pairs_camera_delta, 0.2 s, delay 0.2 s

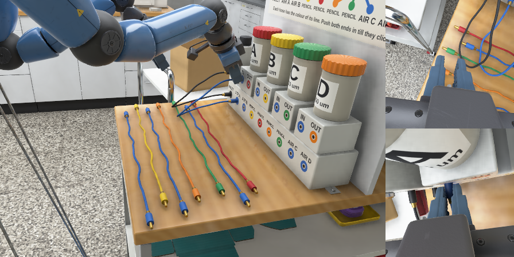R 127 -152 943, 37 55 75, 23 72 -65, 11. L -93 -194 971, 42 65 63, 49 42 -77, 17. Base. Camera 415, 5 -89 -46

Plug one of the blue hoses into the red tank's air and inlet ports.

R: position x=+1 y=-2 z=-1 rotation rx=+0.5 ry=+1.1 rz=-0.9 grip=+15 | L: position x=+2 y=+1 z=+1 rotation rx=-0.1 ry=-0.1 rz=+0.2 | base forward=+1 left=+0 turn_left=+0.0
